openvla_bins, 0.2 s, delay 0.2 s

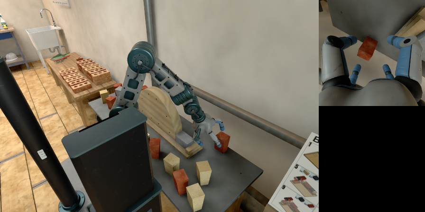R 266 153 979, 50 61 61, -32 -52 79, 110, tips 0 -65 157, 65 0 158, 0 65 157, -65 0 158. Base. Camera 821, -7 -83 -56

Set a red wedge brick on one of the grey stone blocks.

133 130 125 128 116 113 175 128 128 128 128 128 128 128 128 128 128 128 128 128 128 128
